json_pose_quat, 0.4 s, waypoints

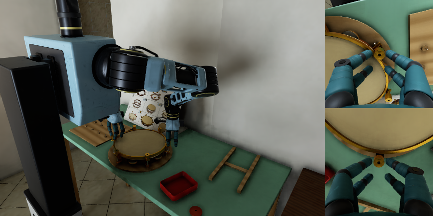R 456 -64 80, 0 0 -100, 81 59 0, 25, tips 19 -20 131, 19 21 131, -19 20 131, -19 -20 131. L 311 205 81, 0 -1 -100, 19 98 -1, 25, tips 19 20 131, 19 -20 131, -19 -20 131, -19 20 131. Base. Camera -268 -658 651, 68 62 -38, 67 -74 0
{"right": {"position": [0.456, -0.064, 0.080], "rotation": [0.001, 0.452, 0.892, -0.002], "gripper": 0.025, "thumb": [0.019, -0.020, 0.131], "index": [0.019, 0.021, 0.131], "middle": [-0.019, 0.020, 0.131], "ring": [-0.019, -0.020, 0.131]}, "left": {"position": [0.311, 0.205, 0.081], "rotation": [0.001, -0.094, -0.996, 0.003], "gripper": 0.025, "thumb": [0.019, 0.020, 0.131], "index": [0.019, -0.020, 0.131], "middle": [-0.019, -0.020, 0.131], "ring": [-0.019, 0.020, 0.131]}, "base": [0.000, 0.000, 0.000]}

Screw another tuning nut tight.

{"right": {"position": [0.453, -0.064, 0.080], "rotation": [0.000, 0.514, 0.858, -0.003], "gripper": 0.003, "thumb": [0.019, -0.013, 0.129], "index": [0.019, 0.010, 0.128], "middle": [-0.019, 0.010, 0.128], "ring": [-0.019, -0.010, 0.128]}, "left": {"position": [0.311, 0.203, 0.082], "rotation": [0.001, -0.164, -0.987, 0.003], "gripper": 0.004, "thumb": [0.019, 0.014, 0.130], "index": [0.019, -0.009, 0.129], "middle": [-0.019, -0.010, 0.129], "ring": [-0.019, 0.009, 0.129]}}
